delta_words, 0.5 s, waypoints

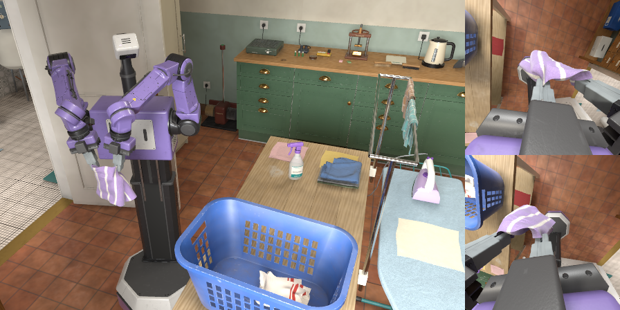R -494 758 1152, 20 98 -2, -97 20 -10, 2. L -407 758 1146, -20 98 1, -95 -20 25, 3. Base. Camera 2032, 0 53 85, 100 1 0

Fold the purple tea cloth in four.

R left 1 down 1 near 4 tipaway 0 close 1 L right 1 down 1 near 4 tipaway 1 close 1 B494500522
